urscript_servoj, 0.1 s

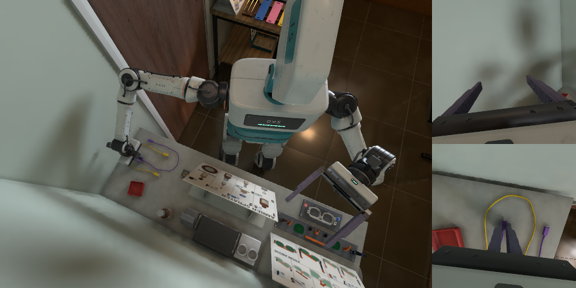R joints 73 101 -112 88 -87 52 93, 229 -642 14, -1 -3 -100, -96 30 0, 12. L joints 53 33 -10 135 -118 73 14, 466 78 554, 69 -72 -7, -73 -68 -12, 128. Torso joints 388. Base. Camera 478 -151 1151, -32 -6 -95, -10 99 -3
servoj([1.2681, 1.7604, -1.9482, 1.5295, -1.5105, 0.9009, 1.6192]) # right
rq_move(231) # right
servoj([0.9195, 0.5717, -0.1776, 2.3635, -2.0516, 1.2764, 0.2474]) # left
rq_move(0) # left
set_torso([0.388])
set_base([0.000, 0.000, 0.0000])

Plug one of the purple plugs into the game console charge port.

servoj([1.2767, 1.8088, -1.8751, 1.5892, -1.5433, 0.9802, 1.6248]) # right
rq_move(255) # right
servoj([0.9181, 0.5731, -0.1747, 2.3652, -2.0496, 1.2763, 0.2474]) # left
set_base([0.000, 0.000, -0.0003])
